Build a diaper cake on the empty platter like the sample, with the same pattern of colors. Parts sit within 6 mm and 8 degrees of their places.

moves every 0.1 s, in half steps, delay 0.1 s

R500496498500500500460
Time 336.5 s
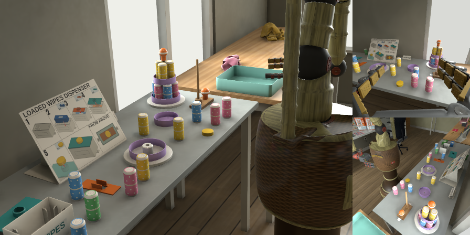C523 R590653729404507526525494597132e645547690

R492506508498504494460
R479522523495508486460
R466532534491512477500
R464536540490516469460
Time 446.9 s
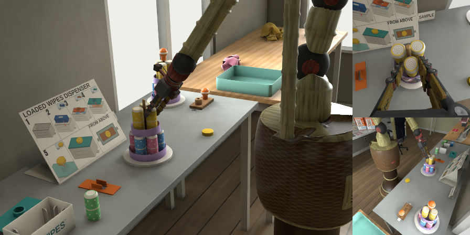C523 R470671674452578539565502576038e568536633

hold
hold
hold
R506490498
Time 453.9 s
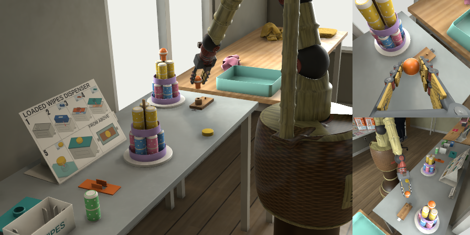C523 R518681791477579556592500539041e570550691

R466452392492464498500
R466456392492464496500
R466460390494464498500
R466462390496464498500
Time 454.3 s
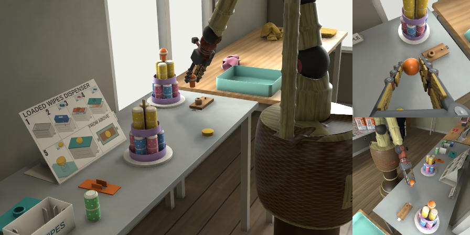C523 R511671769466582545580499560041e572536681

R468460390498464500500
R466460392498464500500
R466462390498464500500
R466462392498464502500
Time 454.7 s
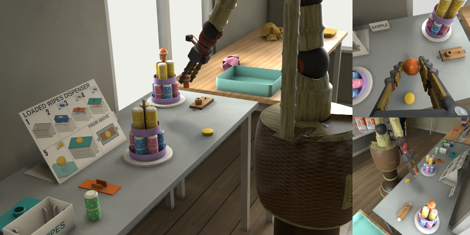C523 R504663746457583535562499578041e575527669

R466464392500464504500
R466464392500464504500
R464462390502464506500
R462462392502464506500
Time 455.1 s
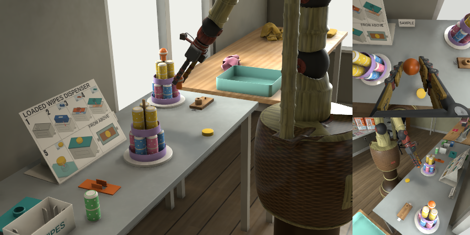C523 R496656724448582524541499591041e579522657

R462464392500462508500
R462464394500464508500
R462466394500466508500
R460468398499468510500
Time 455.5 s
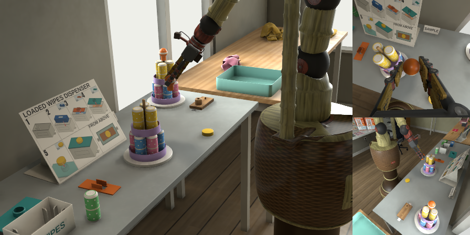C523 R486648698439578509514499599041e584518645

R461476410500474508500
R464482426498482504500
R469490448
R474498466498496502500
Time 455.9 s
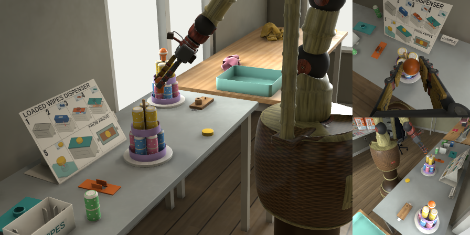C523 R478645682436577501501500600041e584518641

R487500483
R498498494500500502500
hold
hold
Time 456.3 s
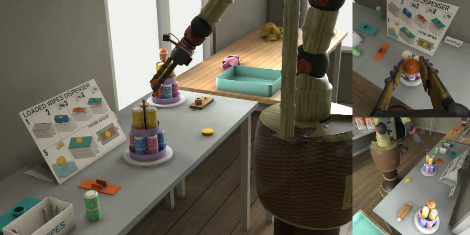C523 R476646680435576500501500600041e583518640

hold
hold
R504496502
hold
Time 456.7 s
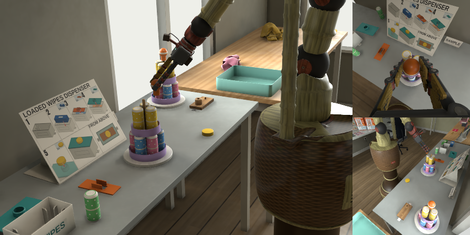C523 R476646680435576500501500600041e583519640

hold
R504496500
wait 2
R478498497
R452500493
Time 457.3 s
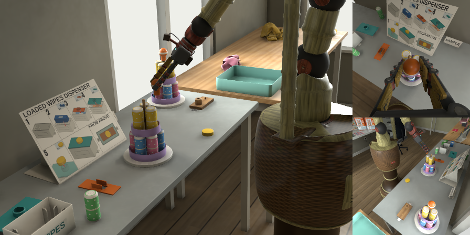C523 R476646681435576500501500600041e582519641

R440504493
R446508493
R468522496
R488534497
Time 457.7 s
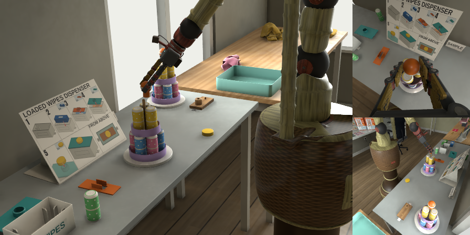C523 R463648679435576500501500600041e573522644

R500536498
R504526498
R504512500
hold
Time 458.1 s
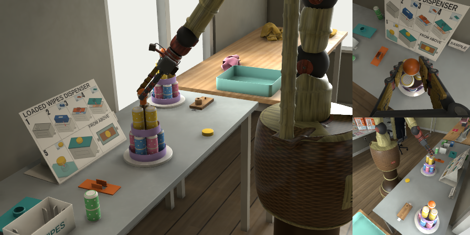C523 R463655679435576500500500600041e571526645

hold
R504500498500500500512
hold
hold
hold
